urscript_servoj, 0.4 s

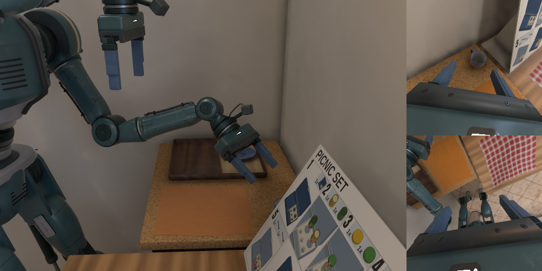R joints 115 28 -88 99 -65 100 -107, 407 -81 381, 0 0 -100, 0 -100 0, 110. L joints 34 -12 4 75 11 -62 143, 671 87 113, 70 -36 -62, -53 -84 -11, 79. Torso joints 431. Camera 719 -799 549, -20 91 -36, 98 21 -2
servoj([2.0126, 0.4890, -1.5318, 1.7233, -1.1431, 1.7479, -1.8615]) # right
rq_move(0) # right
servoj([0.5872, -0.2147, 0.0621, 1.3153, 0.1950, -1.0879, 2.4919]) # left
rq_move(71) # left
set_torso([0.431])

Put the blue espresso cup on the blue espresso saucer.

servoj([2.0130, 0.4897, -1.5311, 1.7227, -1.1424, 1.7488, -1.8616]) # right
servoj([0.6787, -0.2432, 0.0981, 1.0568, 0.2300, -0.9339, 2.5057]) # left
